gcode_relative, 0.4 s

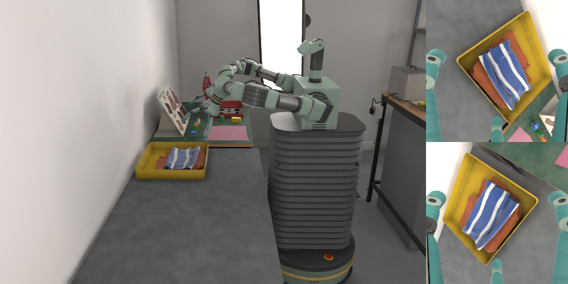R 591 -149 965, 52 -1 -86, -86 1 -52, 142, tips 0 -82 147, 71 41 146, -71 41 146. L 593 140 963, 52 0 -86, 86 -1 52, 142, tips 0 82 146, 71 -41 146, -71 -41 147. Base. Camera 444 1808 1542, 5 -93 -37, -100 -4 -2

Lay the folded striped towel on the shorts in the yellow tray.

T1 G91 G1 X-40.2 Y-7.9 Z11.8 A-0.4 B-1.1 C0.0 S142.1
T2 G91 G1 X-40.6 Y9.1 Z11.6 A0.0 B-1.1 C0.0 S142.1
